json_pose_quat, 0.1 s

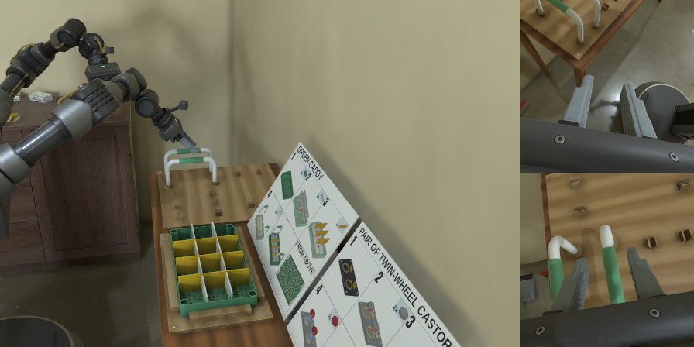R 698 8 951, 65 -11 -75, -17 -99 0, 44. L 493 288 1062, 20 -69 -69, -96 -27 0, 31. Base. Camera 290 -1487 1606, 36 82 -44, 92 -39 3
{"right": {"position": [0.698, 0.008, 0.951], "rotation": [0.029, 0.933, -0.080, 0.350], "gripper": 0.044}, "left": {"position": [0.493, 0.288, 1.062], "rotation": [0.235, 0.735, -0.555, 0.312], "gripper": 0.031}, "base": [0.000, 0.000, 0.000]}

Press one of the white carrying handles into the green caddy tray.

{}
